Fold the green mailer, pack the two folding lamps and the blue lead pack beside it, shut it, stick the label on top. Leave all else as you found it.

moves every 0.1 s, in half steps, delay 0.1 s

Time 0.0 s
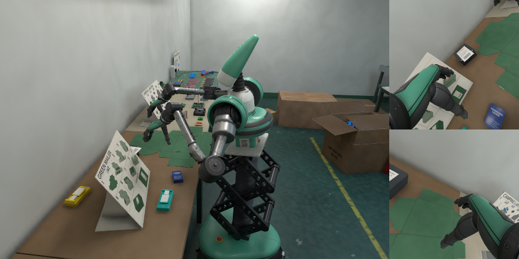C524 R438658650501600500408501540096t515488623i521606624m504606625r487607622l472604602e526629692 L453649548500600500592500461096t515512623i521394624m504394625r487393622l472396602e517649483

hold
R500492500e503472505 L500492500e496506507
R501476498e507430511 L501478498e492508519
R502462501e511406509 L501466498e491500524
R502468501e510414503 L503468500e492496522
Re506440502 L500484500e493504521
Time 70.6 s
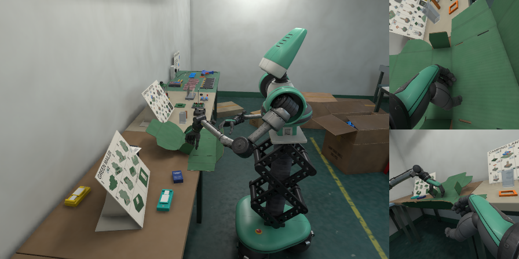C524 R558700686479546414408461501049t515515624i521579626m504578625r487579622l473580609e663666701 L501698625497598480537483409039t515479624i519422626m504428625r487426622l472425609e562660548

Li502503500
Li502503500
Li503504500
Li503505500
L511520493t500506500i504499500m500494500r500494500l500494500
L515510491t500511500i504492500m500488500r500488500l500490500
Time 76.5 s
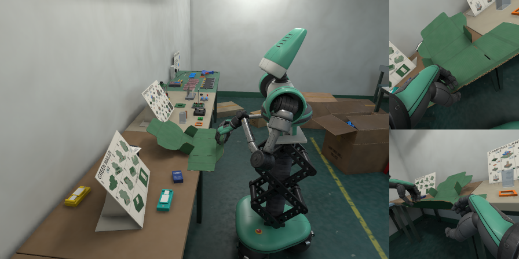C524 R557700686479546414408461501049t515515624i521579626m504578625r487579622l473580609e663667701 L543689626495600508599506490013t515468624i521438625m504442625r487443622l473439609e586674542

Lt500496500i500504500m500505500r500506500l500505500
Lt499496500i500504500m500505500l500505500
Lt499500500i500505500m500500499r501502499l500505500
Li500505500m500500499
Li500505500
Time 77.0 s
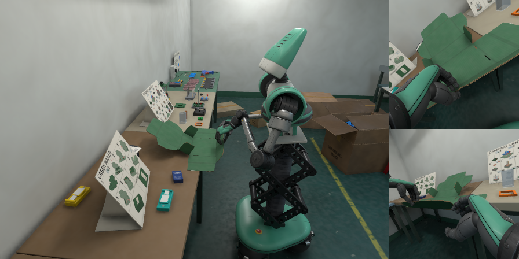C524 R557700686479546414408461501049t515515624i521579626m504578625r487579622l473580609e663667701 L543689626495600508599506490008t515468625i521445625m504445625r488447622l473447609e586674542

L496498499t500496499i500501500l500502500
L483498496501502498500t501490497i500502498m500502499
L467496493501504498500t502483495i500505497m500504498
L458498491500506500500t502482494i500507497m500504498r500502499
L458500491500506500500t501485495
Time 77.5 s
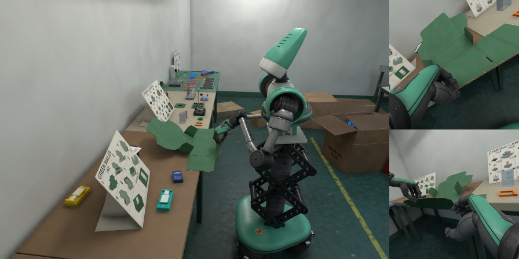C524 R558700686479546414408461501049t515515624i521579626m504578625r487579622l473580609e663666701 L537688626496600508599505487000t516462623i521448624m504447624r488448621l473448609e584673541

L472500493m500503499r500503499
Li499507497
hold
hold
L493496499r501503499
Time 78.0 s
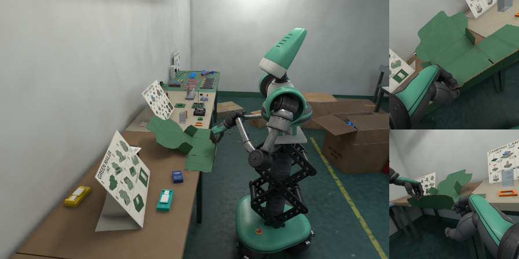C524 R558700686479546414408461501049t515515624i521579626m504578625r487579622l473580609e663667701 L534688625496600508599505486000t516462623i521448624m504447624r487449621l473449609e583673540

L484488500
L473490501
L468494504t500487496e479492506
L478498505
hold
